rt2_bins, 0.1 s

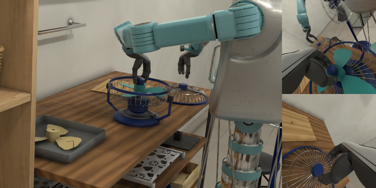R 356 -487 120, 0 0 -100, 57 -82 0, 60, tips 15 9 124, 21 84 125, 4 84 125. L 449 -61 168, 2 1 -100, 35 94 2, 34, tips 14 -22 124, 22 -72 126, 4 -69 126. Base. Camera -67 1688 642, 27 -92 -28, -95 -30 9

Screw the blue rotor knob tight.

0 128 128 128 128 128 128 96 128 128 128 128 128 128 128 128 128 128 128 128 128 129 159 144 129 128 128 128 128 128 128 128 128 128 128 128
